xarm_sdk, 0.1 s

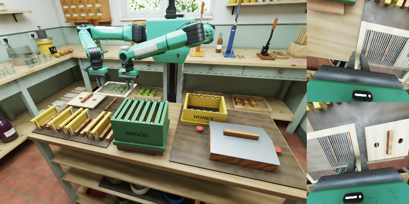R 485 -384 161, 2 0 -100, 0 -100 0, 15. L 484 -176 161, 2 0 -100, 1 -100 0, 15. Camera 1273 217 587, -81 -25 -52, -27 96 -4
right.set_servo_cartesian([485.2, -383.7, 161.1, -179.9, -1.0, 0.3])
right.set_gripper_position(118)
left.set_servo_cartesian([483.9, -175.7, 160.5, -179.9, -1.1, 0.3])
left.set_gripper_position(118)

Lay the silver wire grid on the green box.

right.set_servo_cartesian([508.7, -358.7, 192.0, -179.8, -0.9, 0.8])
right.set_gripper_position(0)
left.set_servo_cartesian([505.5, -151.1, 190.6, -179.9, -0.6, 0.8])
left.set_gripper_position(0)
